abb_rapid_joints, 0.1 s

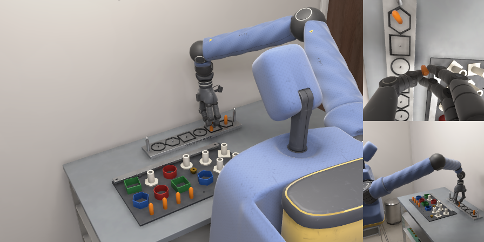R joints 117 20 -127 84 -70 31 -38, 862 -149 903, -9 -3 -100, -99 -13 10, 0, tips 0 -11 175, 15 16 179, -15 -1 173. Torso joints 562. Base. Camera -563 487 1822, 82 -29 -50, -36 -93 -6
MoveAbsJ [116.9,19.8,-126.9,83.8,-70.5,31.3,-38.2], vmax, fine, tool0;
g_MoveTo 0.0;
Set_thumb [0.0,-11.1,175.2];
Set_index [15.2,16.4,179.4];
Set_middle [-15.2,-1.5,172.7];
Set_torso [562.3];
Set_base [0.0,0.0,0.0];

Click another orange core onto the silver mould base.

MoveAbsJ [115.2,17.6,-129.6,75.4,-70.8,33.1,-44.4], vmax, fine, tool0;
Set_thumb [0.0,12.9,162.2];
Set_index [15.2,-15.5,164.4];
Set_middle [-15.2,-11.3,167.3];
